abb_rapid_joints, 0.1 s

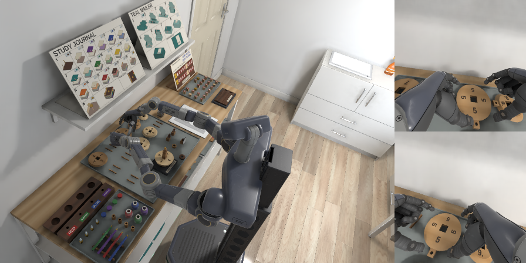R joints 38 72 -65 46 77 -52 16, 725 -279 55, 9 46 -88, 99 -17 1, 59, tips 15 -4 124, 15 97 125, 6 44 74, -9 40 66, -22 39 59. L joints -15 78 -84 27 58 -29 83, 722 -190 53, 15 -67 -72, -98 -21 -1, 59, tips 15 3 124, 15 -97 125, 6 -44 74, -10 -40 66, -21 -39 59. Torso joints 475. Base. Camera 106 822 1321, 12 -70 -70, -94 -31 15
T_ROB_R: MoveAbsJ [38.0,72.4,-64.9,46.0,77.3,-51.7,16.2], vmax, fine, tool0;
T_ROB_R: g_MoveTo 58.9;
T_ROB_R: Set_thumb [15.0,-3.7,124.3];
T_ROB_R: Set_index [15.3,96.9,124.9];
T_ROB_R: Set_middle [6.3,43.5,73.8];
T_ROB_R: Set_ring [-9.5,40.4,66.2];
T_ROB_R: Set_little [-21.7,38.8,59.3];
T_ROB_L: MoveAbsJ [-15.1,78.1,-84.3,27.2,58.2,-28.9,83.0], vmax, fine, tool0;
T_ROB_L: g_MoveTo 58.9;
T_ROB_L: Set_thumb [14.8,3.5,124.2];
T_ROB_L: Set_index [15.2,-97.3,125.0];
T_ROB_L: Set_middle [6.0,-43.6,74.2];
T_ROB_L: Set_ring [-9.6,-40.0,65.7];
T_ROB_L: Set_little [-21.4,-38.9,59.1];
Set_torso [475.5];
Set_base [0.0,0.0,0.0];

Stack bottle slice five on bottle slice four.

T_ROB_R: MoveAbsJ [37.8,70.4,-64.7,45.5,76.8,-49.8,14.9], vmax, fine, tool0;
T_ROB_R: g_MoveTo 58.3;
T_ROB_R: Set_middle [6.3,43.5,73.9];
T_ROB_R: Set_ring [-9.5,40.4,66.3];
T_ROB_R: Set_little [-21.5,38.8,59.4];
T_ROB_L: MoveAbsJ [-16.4,76.1,-83.3,24.1,58.9,-25.8,80.4], vmax, fine, tool0;
T_ROB_L: Set_thumb [14.9,3.0,124.2];
T_ROB_L: Set_middle [6.0,-43.6,73.7];
T_ROB_L: Set_ring [-9.6,-40.1,65.1];
T_ROB_L: Set_little [-21.2,-38.9,59.2];
Set_base [0.0,0.1,0.0];
